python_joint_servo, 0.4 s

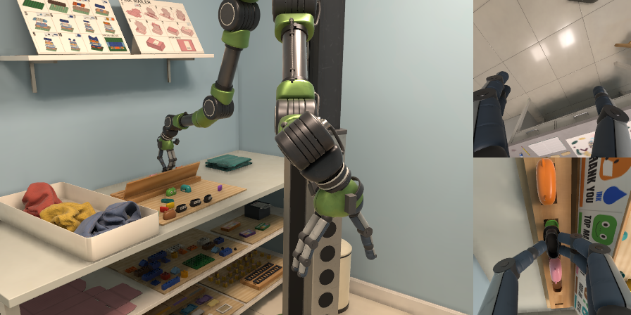R joints 68 15 64 11 -41 163, 293 -706 100, 0 2 -100, -55 84 2, 15, tips 0 -16 145, 12 17 146, -12 17 146. L joints 65 32 68 -39 -113 -76, 253 740 271, 0 0 -100, -100 0 0, 126, tips 0 75 145, 12 -74 147, -12 -74 147. Torso joints 815. Base. Camera 662 1355 632, -33 -92 -23, -94 34 -1
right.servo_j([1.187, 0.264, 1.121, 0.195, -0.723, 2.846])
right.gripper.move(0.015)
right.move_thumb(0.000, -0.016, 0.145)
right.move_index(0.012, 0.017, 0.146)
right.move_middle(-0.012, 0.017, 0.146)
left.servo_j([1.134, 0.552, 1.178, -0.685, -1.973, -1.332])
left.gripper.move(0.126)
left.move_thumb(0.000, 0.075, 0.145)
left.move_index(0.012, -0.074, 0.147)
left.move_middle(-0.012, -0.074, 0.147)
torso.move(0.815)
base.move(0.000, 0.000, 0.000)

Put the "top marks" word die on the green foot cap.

right.servo_j([1.178, 0.291, 1.018, 0.159, -0.649, 2.888])
right.gripper.move(0.001)
right.move_thumb(0.000, -0.007, 0.142)
right.move_index(0.012, 0.008, 0.143)
right.move_middle(-0.012, 0.008, 0.143)
